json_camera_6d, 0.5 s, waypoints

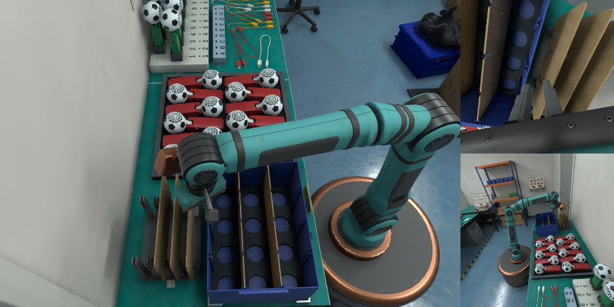R -75 138 843, -7 57 82, -84 40 -36, 20. Base. Camera 1014, 0 -55 -83
{"arm": {"position": [-0.075, 0.138, 0.843], "rotation": [0.535, 0.714, -0.452, -0.841, 0.403, -0.360], "gripper": 0.020}, "base": [0.000, 0.000, 0.000]}

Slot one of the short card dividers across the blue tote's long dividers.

{"arm": {"position": [-0.110, 0.149, 0.842], "rotation": [0.031, 0.831, -0.556, -1.000, 0.026, -0.016], "gripper": 0.020}, "base": [0.000, 0.000, 0.000]}
